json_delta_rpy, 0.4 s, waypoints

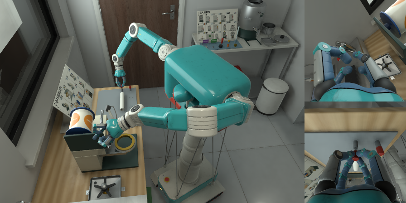R 235 -633 65, 17 36 -92, -37 89 28, 10, tips 0 -11 122, 13 0 122, 0 13 122, -11 0 123. L 605 45 429, 87 -26 -41, -31 -95 -5, 6, tips 0 0 123, 19 0 91, 0 -19 91, -19 0 91. Base. Camera 660 670 1190, -34 -63 -70, -87 49 -3

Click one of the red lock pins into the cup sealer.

{"right": {"position": {"x": 12.9, "y": 11.4, "z": 87.0}, "rotation": {"roll": -0.1, "pitch": 0.1, "yaw": 0.0}, "grip": 0.00, "thumb": {"thumb_x": 0.0, "thumb_y": 19.8, "thumb_z": -12.9}, "index": {"index_x": -28.6, "index_y": 0.0, "index_z": -21.1}, "middle": {"middle_x": 0.0, "middle_y": -28.5, "middle_z": -21.3}, "ring": {"ring_x": 28.9, "ring_y": 0.0, "ring_z": -21.9}}, "left": {"position": {"x": -0.4, "y": 0.6, "z": 0.3}, "thumb": {"thumb_x": 0.0, "thumb_y": -0.2, "thumb_z": -0.1}, "index": {"index_x": 0.1, "index_y": 0.0, "index_z": -0.1}, "middle": {"middle_x": 0.0, "middle_y": 0.1, "middle_z": -0.2}, "ring": {"ring_x": -0.1, "ring_y": 0.0, "ring_z": -0.1}}}
